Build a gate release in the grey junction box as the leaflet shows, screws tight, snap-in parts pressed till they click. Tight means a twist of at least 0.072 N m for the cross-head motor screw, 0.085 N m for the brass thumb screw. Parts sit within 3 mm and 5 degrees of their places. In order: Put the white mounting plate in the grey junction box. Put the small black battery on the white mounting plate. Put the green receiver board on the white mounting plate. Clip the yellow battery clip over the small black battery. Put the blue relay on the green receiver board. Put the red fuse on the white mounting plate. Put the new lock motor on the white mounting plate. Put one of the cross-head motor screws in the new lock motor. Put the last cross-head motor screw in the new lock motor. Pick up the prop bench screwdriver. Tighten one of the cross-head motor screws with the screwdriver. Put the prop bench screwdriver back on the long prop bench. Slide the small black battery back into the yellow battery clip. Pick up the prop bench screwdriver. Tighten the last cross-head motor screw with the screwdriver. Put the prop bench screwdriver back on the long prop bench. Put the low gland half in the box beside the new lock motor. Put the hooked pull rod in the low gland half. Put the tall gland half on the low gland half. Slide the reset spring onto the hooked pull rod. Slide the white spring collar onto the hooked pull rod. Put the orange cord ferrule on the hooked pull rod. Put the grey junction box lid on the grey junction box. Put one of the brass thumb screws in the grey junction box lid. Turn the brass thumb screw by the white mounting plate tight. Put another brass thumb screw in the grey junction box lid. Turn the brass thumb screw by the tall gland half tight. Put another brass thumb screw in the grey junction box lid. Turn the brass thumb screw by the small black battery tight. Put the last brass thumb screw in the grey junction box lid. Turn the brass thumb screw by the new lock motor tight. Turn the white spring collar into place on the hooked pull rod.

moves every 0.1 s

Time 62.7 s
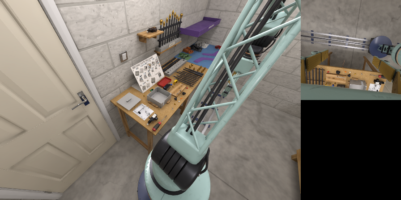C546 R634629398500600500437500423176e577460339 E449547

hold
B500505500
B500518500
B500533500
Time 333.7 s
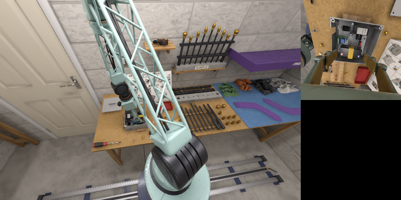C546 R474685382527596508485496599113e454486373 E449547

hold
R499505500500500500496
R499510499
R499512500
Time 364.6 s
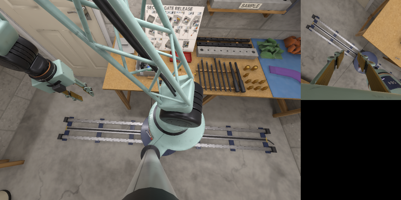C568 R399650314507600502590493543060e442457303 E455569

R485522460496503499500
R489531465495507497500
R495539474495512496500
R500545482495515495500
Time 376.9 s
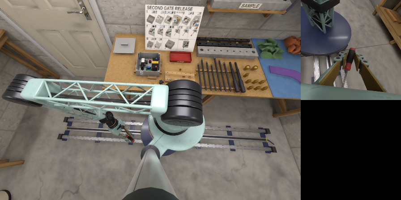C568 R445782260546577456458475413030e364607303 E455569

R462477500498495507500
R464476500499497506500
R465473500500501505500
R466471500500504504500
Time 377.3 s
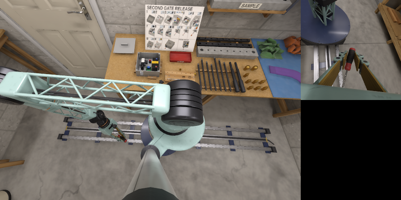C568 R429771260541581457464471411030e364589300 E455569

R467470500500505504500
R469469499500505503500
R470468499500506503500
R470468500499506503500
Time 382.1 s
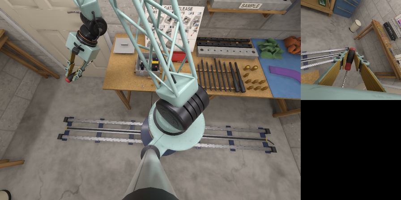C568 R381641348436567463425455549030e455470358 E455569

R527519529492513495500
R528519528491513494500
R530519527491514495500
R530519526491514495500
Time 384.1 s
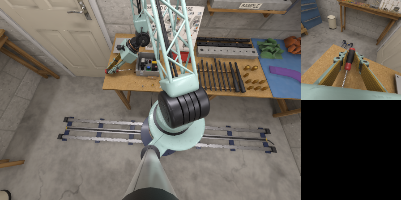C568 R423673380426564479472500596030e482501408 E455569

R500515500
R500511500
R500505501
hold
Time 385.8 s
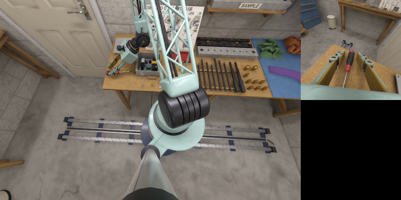C568 R423672380426564480473500596052e483499407 E455569

R499482500500489505500
R498491500501481509500
R498498501500475512500
R498498499499472513500
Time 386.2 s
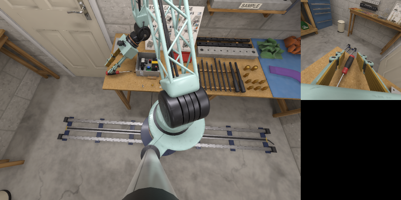C568 R423665380427557462451494587052e486499408 E455569

R498500499498471512500
R497500498498470512500
R497500498497470511500
R497501499496470509500
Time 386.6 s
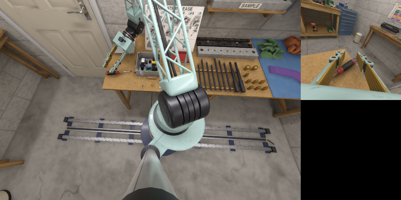C568 R422665379440546435423486562052e479511414 E455569

R497500498496470508500
R496501498495470508500
R496501498495470506500
R495501498495470505500
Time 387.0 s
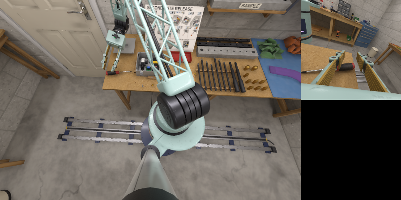C568 R421664379475536410404478518052e462524414 E455569

R495500497495470503500
R495501498495469502500
R496501498495469501500
R496501498495469499500
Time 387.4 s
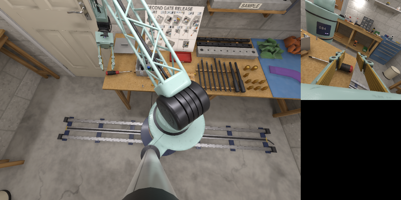C568 R419664379516531406406474476052e440536408 E455569

R496501498496468498500
R495501498497468497500
R495500498498468495500
R496500499499468494500
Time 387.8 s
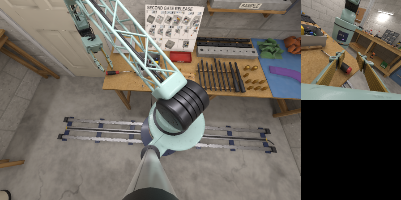C568 R417664379557527422426476438052e418546395 E455569

R496501499500468493500
R497501499501468492500
R497501499503468491500
R497500500504468491500
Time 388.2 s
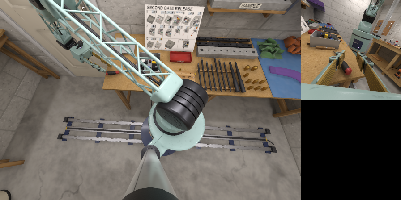C568 R416664379587520455458484411052e399552376 E455569

R497500500506468491500
R497502500507469491500
R497506499507472492500
R498512500506478494500
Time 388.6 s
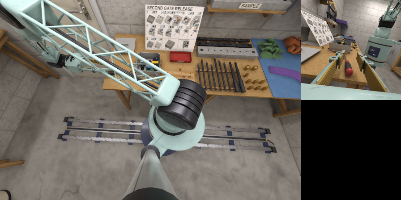C568 R415665379599511496497496400052e385554355 E455569

R499517500504487496500
R500519500
R500512500
R500504499
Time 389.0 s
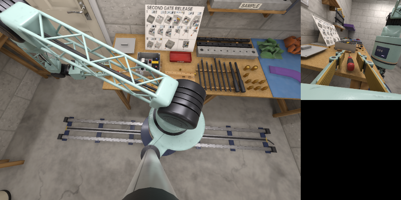C568 R415671379599506508508500400052e381562350 E455569

hold
hold
R501506498500497501500
R501513497500494501500
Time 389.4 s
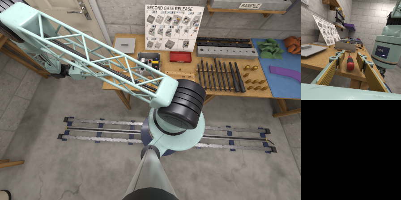C568 R415672379599507509509500400052e380561349 E455569

R500516497500495500500
R500516499
R501515500
R500513500
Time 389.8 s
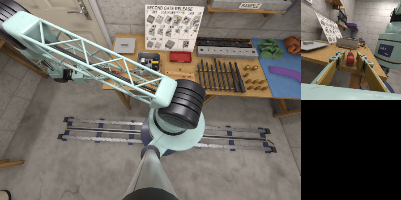C568 R415679378599506514514500401052e378567347 E455569

R500508500
hold
hold
R500500500500500501460
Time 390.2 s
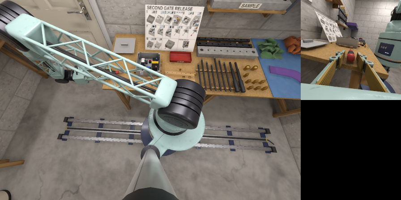C568 R415681378599507514514500401052e378569347 E455569

R500500500500500500460
R500500500500500500460
hold
R500500500500500500460
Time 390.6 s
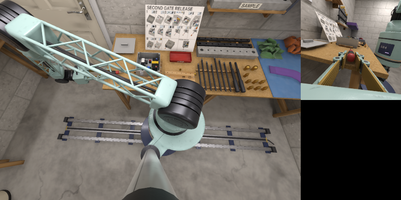C568 R415681378599507514514500401033e378568347 E455569

hold
hold
hold
R500491500
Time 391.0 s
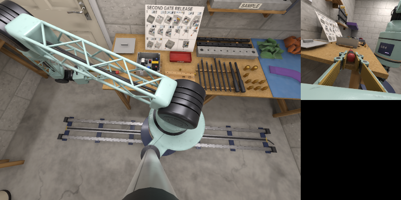C568 R415681378599507514514500401028e378568347 E455569

R500482500
R500473500498498502500
R500467500496496502500
R502460500493493503500
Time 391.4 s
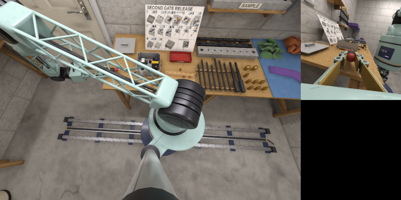C568 R415671378598510517517497402028e380556344 E455569

R503456501490491505500
R505455501489490506500
R505457502489490506500
R506459501489490505500
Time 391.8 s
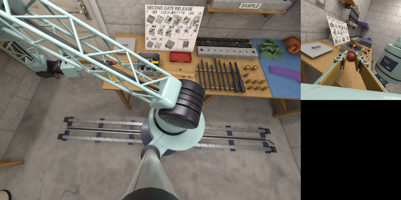C568 R417654379594520528531486406028e387527336 E455569

R508461502489490505500
R508463502489489506500
R509465502489489506500
R511467502488489506500
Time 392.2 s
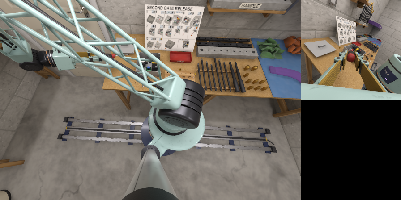C568 R421636380584536540551473418028e401501328 E455569

R512469503487489506500
R512471503487488507500
R513474502487488507500
R514476502487488507500
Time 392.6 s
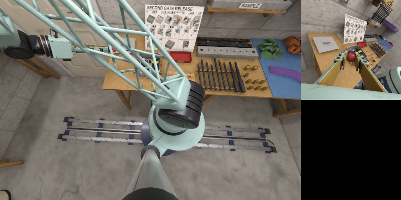C568 R427624381571553547568465436028e421476322 E455569

R515478503486488507500
R516480504486487508500
R517483504486486508500
R517485503485486508500
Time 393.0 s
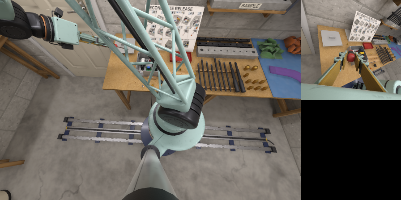C568 R433616382557568547582462456028e447457317 E455569

R517488503484486508500
R517491503484486509500
R517493503484485509500
R516496503485485508500
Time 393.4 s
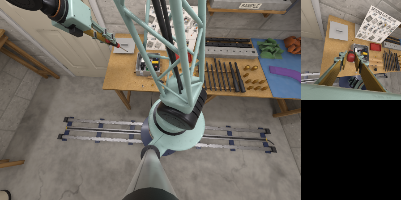C568 R440612384537584540593466485028e473445315 E455569

R514498502486487508500
R512500502486488507500
R511501502487488507500
R508502502488488506500
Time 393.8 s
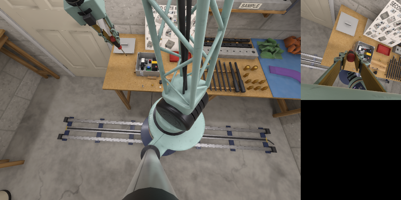C568 R447612385517596524597479514028e489440315 E455569

R507502501489488506500
R506503501489489506500
R506504501489489506500
R504505501490490505500
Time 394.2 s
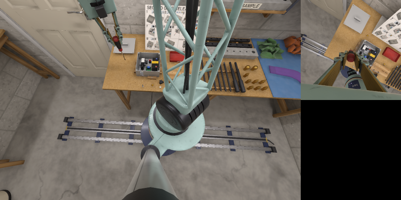C568 R450613385505599509594492533028e495439319 E455569

R503504501491491505500
R502503500494494503500
hold
hold
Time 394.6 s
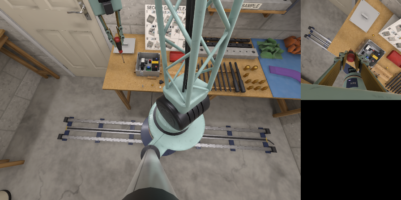C568 R451614385499600500591501541028e497440323 E455569

hold
R501499500
R506494501500502500500
R513490503500505500500
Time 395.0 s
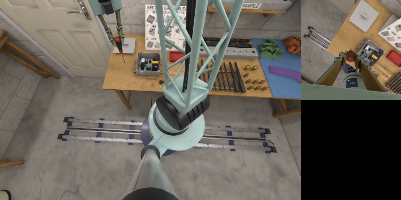C568 R451614385500600500591500541028e497440322 E455569

R524488506500507500500
R535489509500508500500
R543493510500509499500
R547499511500509498500
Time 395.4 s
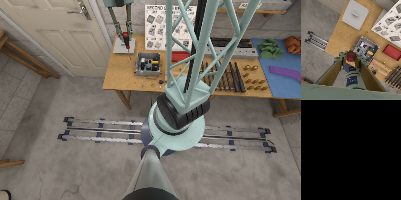C568 R465609389498600500596502529028e506438319 E455569

R547505512500509497500
R545510512501509497500
R535516509501508497500
R524521505501507497500
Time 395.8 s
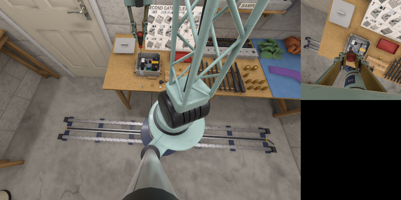C568 R484613394497600499599503516028e511438322 E455569

R511523503
R503523500501501497500
R499521499
R499516500
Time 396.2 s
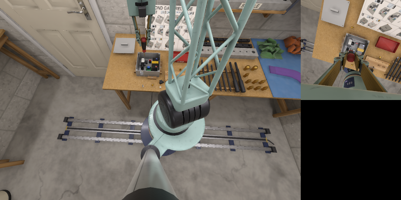C568 R487623394500600500599500513028e509441331 E455569

R500509500
hold
hold
hold
